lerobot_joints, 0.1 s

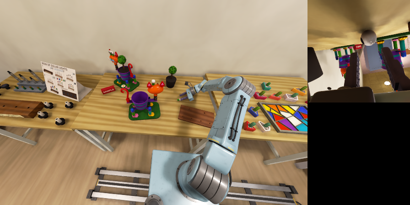R joints 29 66 28 78 10 74 31, 642 13 42, -8 82 -56, -100 -10 -1, 35. Torso joints 513. Base. Camera 16 192 695, 63 6 -78, 10 -100 0
{"j1.pos": 28.8, "j2.pos": 66.3, "j3.pos": 27.5, "j4.pos": 77.5, "j5.pos": 10.0, "j6.pos": 74.5, "j7.pos": 31.0, "grip.pos": 48, "t1.pos": 512.7, "forward.pos": 0.0, "left.pos": 0.0, "turn_left.pos": 0.0}

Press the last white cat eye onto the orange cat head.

{"j1.pos": 29.4, "j2.pos": 67.8, "j3.pos": 28.0, "j4.pos": 78.1, "j5.pos": 9.7, "j6.pos": 73.4, "j7.pos": 29.9, "grip.pos": 48, "t1.pos": 512.6, "forward.pos": 0.0, "left.pos": -0.2, "turn_left.pos": 0.0}
